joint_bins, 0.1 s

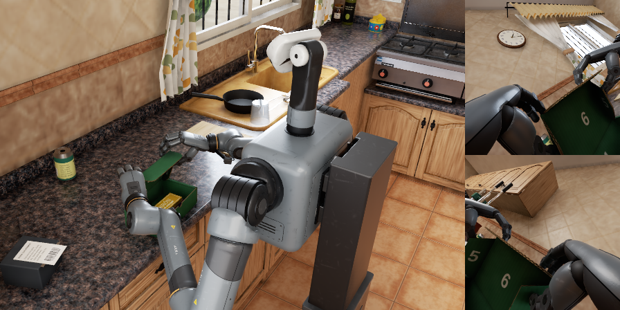R joints 1 58 -28 127 54 -2 -5, 541 -111 1069, 55 57 -61, 43 43 79, 36, tips 17 23 123, 26 76 124, 6 76 124, -15 75 121. L joints -8 33 -28 128 9 -13 15, 525 73 1068, 65 -46 -60, -49 35 -80, 49, tips 17 -14 123, 27 -79 125, 6 -80 125, -15 -79 121. Torso joints 748. Base. Camera -345 917 1866, 46 -73 -50, -84 -55 4

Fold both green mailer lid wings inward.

127 130 128 128 129 131 129 86 128 127 128 128 129 129 128 128 128 128 128 128 127 128 128 128 128 130 127 126 128 128 128 128 128 128 128 128 128 128 128 128 128 128 128 128
